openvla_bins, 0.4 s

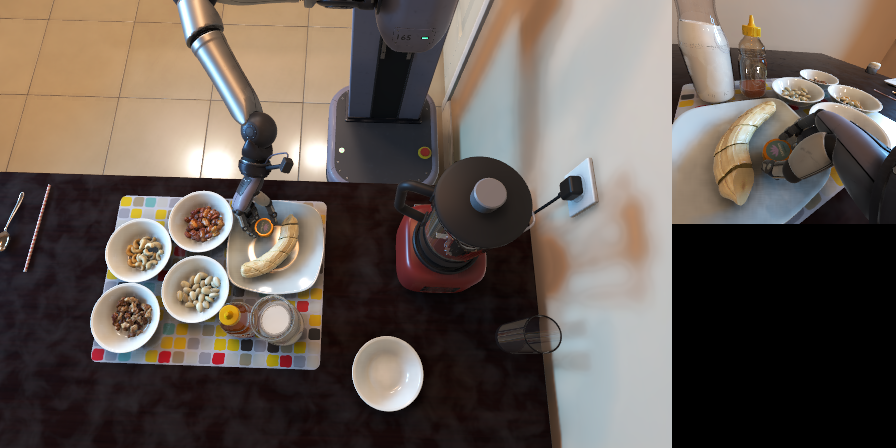R -153 6 925, 38 71 59, -79 58 -19, 21, tips 13 16 104, 13 62 105, 5 36 59, -9 34 52. Camera 915, 0 -30 -95

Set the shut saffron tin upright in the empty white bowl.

128 123 114 128 128 128 19 128 121 130 127 134 130 128 128 126 128 128 126
